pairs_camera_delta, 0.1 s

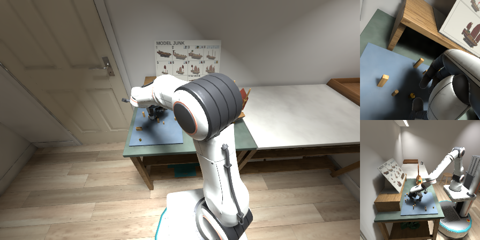R -155 -33 859, 1 66 75, 28 -72 63, 12, tips 24 43 154, 25 90 156, 9 62 106, -14 57 94, -31 55 85. Base. Head -8 47. Camera 648, 0 -68 -73

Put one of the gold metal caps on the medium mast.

position x=-1 y=+1 z=+3 grip=+1 thumb thumb_x=+0 thumb_y=+0 thumb_z=+0 index index_x=+0 index_y=+0 index_z=+0 middle middle_x=+0 middle_y=+0 middle_z=+0 ring ring_x=+0 ring_y=+0 ring_z=+0 little little_x=+0 little_y=+0 little_z=+0 | base forward=+0 left=+0 turn_left=+0.0
